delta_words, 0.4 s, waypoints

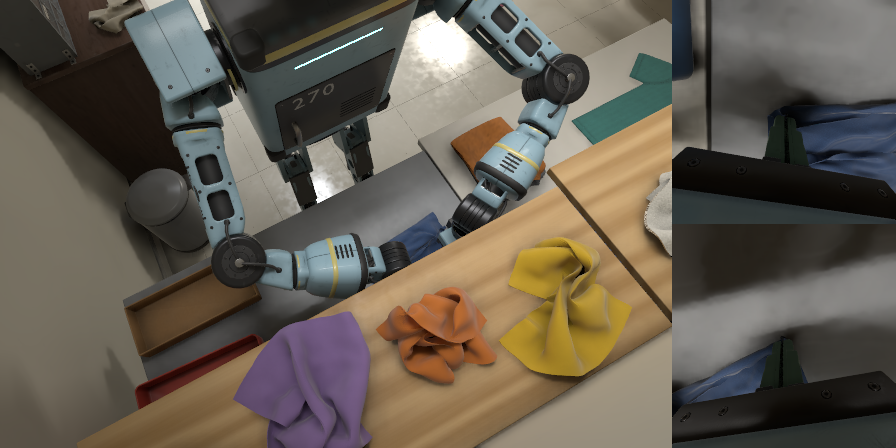R 98 1019 187, 13 96 -25, -88 -1 -47, 2. L 247 1024 336, 1 100 -3, -89 0 -46, 2. Base. Camera 1045, -5 93 37, 100 6 0

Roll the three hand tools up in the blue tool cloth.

R left 2 up 14 away 6 tipnear 1 open 2 L left 1 up 11 away 1 tipnear 1 tipright 1 open 1 B500500500
